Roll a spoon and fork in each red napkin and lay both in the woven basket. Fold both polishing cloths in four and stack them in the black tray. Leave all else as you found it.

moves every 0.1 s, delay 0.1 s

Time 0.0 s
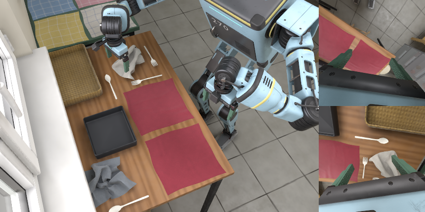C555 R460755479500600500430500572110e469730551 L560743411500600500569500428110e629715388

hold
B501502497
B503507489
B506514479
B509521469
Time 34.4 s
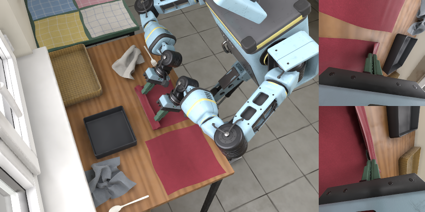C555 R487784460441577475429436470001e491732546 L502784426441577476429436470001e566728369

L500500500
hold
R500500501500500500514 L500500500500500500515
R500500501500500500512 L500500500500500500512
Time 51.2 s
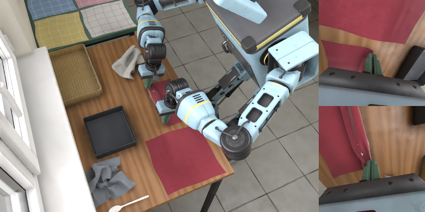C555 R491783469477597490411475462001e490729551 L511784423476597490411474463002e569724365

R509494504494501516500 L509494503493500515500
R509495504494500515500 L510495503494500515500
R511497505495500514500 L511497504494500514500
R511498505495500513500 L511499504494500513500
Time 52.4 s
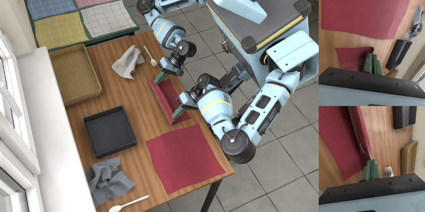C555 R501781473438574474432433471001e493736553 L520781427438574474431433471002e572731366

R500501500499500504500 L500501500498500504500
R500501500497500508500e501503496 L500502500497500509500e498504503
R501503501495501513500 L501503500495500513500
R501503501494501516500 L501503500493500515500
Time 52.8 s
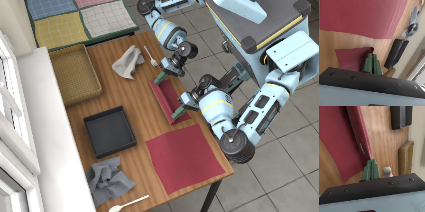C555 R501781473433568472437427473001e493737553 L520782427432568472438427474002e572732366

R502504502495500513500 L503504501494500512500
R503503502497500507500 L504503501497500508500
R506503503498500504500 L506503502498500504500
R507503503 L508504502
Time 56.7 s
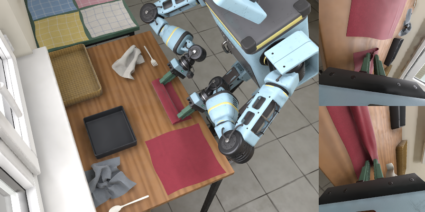C555 R508785476425559469446419478011e497744550 L527785430425559469446419477012e573740370

hold
hold
L500502501
hold
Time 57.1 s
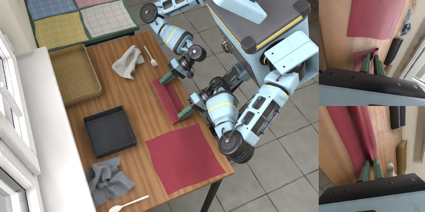C555 R508785476425559469446419478011e497744550 L527785430425558469446419477011e573740370

L500502500500500499500
Le497497501
hold
hold
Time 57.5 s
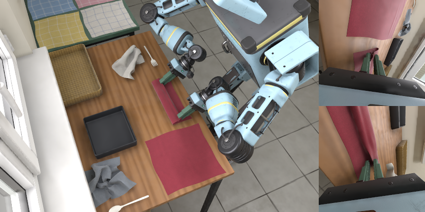C555 R508785476425559469446419478011e497744550 L527785430425558469446419478012e572740370

hold
hold
R501499501501500499500 L502500501501500498500
R503497502502500497500 L504499502502500496500
R505495503502500495500 L506497502502500495500
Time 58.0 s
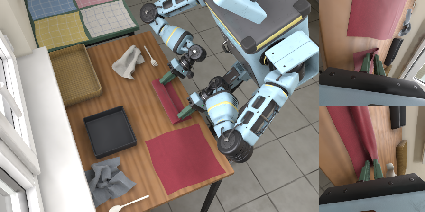C555 R508785476426560469445420477011e497744550 L528785430426559469445419477012e572739370

R506495503502499493503 L506496502503500493503
R504495502503499492500 L504494502503500492500
R502494501504500490503 L502493501504500490500
R500493500505500488500 L500493500505500487500
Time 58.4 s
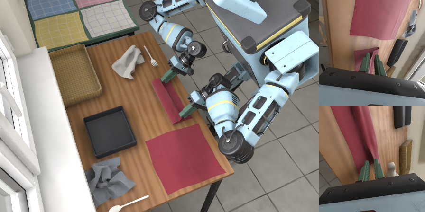C555 R510783477432567471438426474014e496742552 L530783430432567471438426474015e572738369

R499492500506500486500 L499492499506500485505
R498493500507500484500 L498493500507500485500
R497495499507500484503e494486503 L498495500507500485500
R495498498506500485500 L496497498506500484500
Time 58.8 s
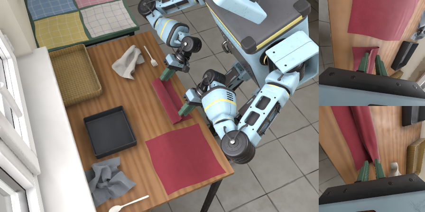C555 R510780477447582478424443468017e494738553 L529780430447582478424443468020e573733366

R493499497506500485500 L493499497506500484500
R490500496506500485500 L490500496507500485500
R488499495506500485500 L488499495507500486500e498488497
R489499495505500487500 L488499495505500488500
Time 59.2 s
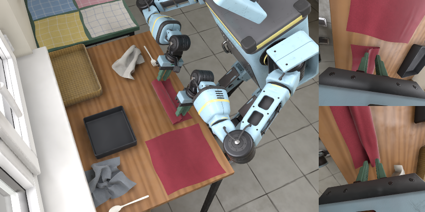C555 R507779476467593487414464464020e492733554 L527780429468594486414465464020e573729364

R491500496503500491500 L491499497504500491500
R495500498502500495500 L495500499
L499500500501500499500
L500500500
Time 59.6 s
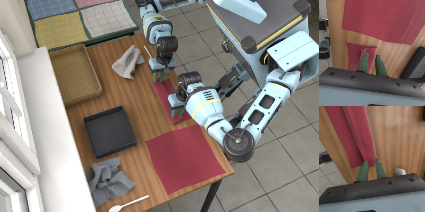C555 R503779475481598492410479462020e491731554 L523780428480598492410479462020e571726364

hold
R500501500 L499501499500500499503
R496504499501500496500 L497503498501500496500
R493507498503500492503 L494505497503500492500
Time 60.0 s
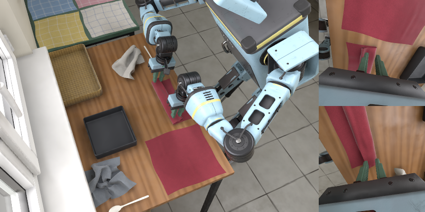C555 R503779475481598492410479462020e491731554 L523780427481598492410480462023e571726364

R492510498504500489500 L493509497505500490500
R493513498504500489500 L494513498505500489500
R495514499503500492500 L497514499503500492500
R498515499502500496500 L499514500502500495500
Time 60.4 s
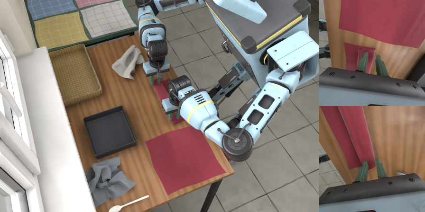C555 R500783474495600498408494462023e491732553 L520784426495600498408494462023e570727365

R500513500501500498500 L500513499
R500510500501500499500 L500510500501500499500
L500505500
R500502500
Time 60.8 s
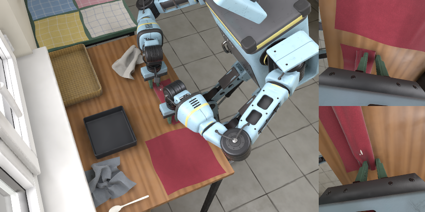C555 R499788474500600500408500461023e492735552 L520789426500600500408500462023e570730366

hold
hold
hold
R500502500500500500492 L500503500499500500492
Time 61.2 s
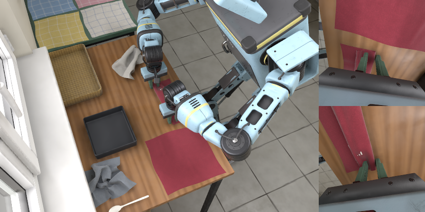C555 R499788474500600500408500461023e492735551 L520789426500600500408500462023e570730367

R501502500500500500485 L501503500499500500485
R501502501
R501502501500500500495 L501503500500500501495
R501502501 L501503500
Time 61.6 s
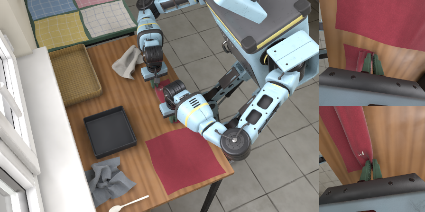C555 R500788474500600500408500461008e492735551 L520789426500600500408500462007e570730367

R501502501 L502503500
R501502502
hold
hold
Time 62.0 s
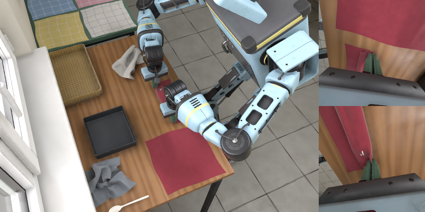C555 R500788474500600500408500461003e492735551 L520789427499600500408499462002e570730366

R500502501500500500500
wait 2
R499500500499500502500 L499501498499499501500
R497498500499500504500 L497499497498499504500
R495496499498500507500 L495497497497500507500
